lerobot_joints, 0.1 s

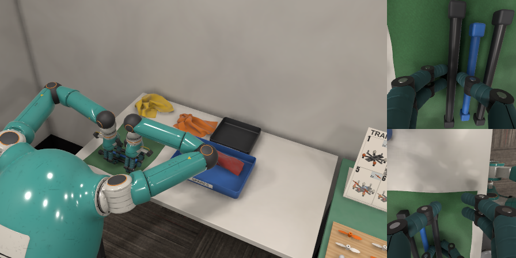R joints 110 66 -58 135 102 -97 -83, 360 -125 52, -1 0 -100, -100 3 1, 28, tips 0 -23 146, 12 22 147, -12 22 147. L joints 120 44 -74 122 -92 91 104, 400 4 19, 13 0 -99, 99 -2 13, 12, tips 0 15 146, 12 -13 147, -12 -14 147. Torso joints 322. Base. Camera -546 -745 1163, 71 29 -64, 42 -91 5
{"right_j1.pos": 110.4, "right_j2.pos": 65.8, "right_j3.pos": -58.0, "right_j4.pos": 135.2, "right_j5.pos": 101.9, "right_j6.pos": -97.0, "right_j7.pos": -82.6, "right_grip.pos": 22, "right_thumb_x.pos": 0.0, "right_thumb_y.pos": -23.2, "right_thumb_z.pos": 145.8, "right_index_x.pos": 11.5, "right_index_y.pos": 21.6, "right_index_z.pos": 146.9, "right_middle_x.pos": -11.5, "right_middle_y.pos": 22.2, "right_middle_z.pos": 146.9, "left_j1.pos": 120.4, "left_j2.pos": 43.8, "left_j3.pos": -73.6, "left_j4.pos": 121.8, "left_j5.pos": -92.4, "left_j6.pos": 91.3, "left_j7.pos": 103.5, "left_grip.pos": 9, "left_thumb_x.pos": 0.0, "left_thumb_y.pos": 15.5, "left_thumb_z.pos": 145.8, "left_index_x.pos": 11.5, "left_index_y.pos": -13.4, "left_index_z.pos": 146.7, "left_middle_x.pos": -11.5, "left_middle_y.pos": -13.5, "left_middle_z.pos": 146.7, "t1.pos": 322.3, "forward.pos": 0.0, "left.pos": 0.0, "turn_left.pos": 0.0}

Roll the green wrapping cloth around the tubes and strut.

{"right_j1.pos": 110.4, "right_j2.pos": 65.8, "right_j3.pos": -58.0, "right_j4.pos": 135.2, "right_j5.pos": 101.9, "right_j6.pos": -97.0, "right_j7.pos": -82.6, "right_grip.pos": 22, "right_thumb_x.pos": 0.0, "right_thumb_y.pos": -23.3, "right_thumb_z.pos": 145.8, "right_index_x.pos": 11.5, "right_index_y.pos": 21.7, "right_index_z.pos": 146.9, "right_middle_x.pos": -11.5, "right_middle_y.pos": 22.3, "right_middle_z.pos": 146.8, "left_j1.pos": 120.5, "left_j2.pos": 43.7, "left_j3.pos": -73.6, "left_j4.pos": 122.0, "left_j5.pos": -92.4, "left_j6.pos": 91.4, "left_j7.pos": 103.8, "left_grip.pos": 15, "left_thumb_x.pos": 0.0, "left_thumb_y.pos": 17.6, "left_thumb_z.pos": 145.7, "left_index_x.pos": 11.5, "left_index_y.pos": -18.4, "left_index_z.pos": 146.7, "left_middle_x.pos": -11.5, "left_middle_y.pos": -16.8, "left_middle_z.pos": 146.8, "t1.pos": 322.3, "forward.pos": 0.0, "left.pos": -0.2, "turn_left.pos": 0.0}
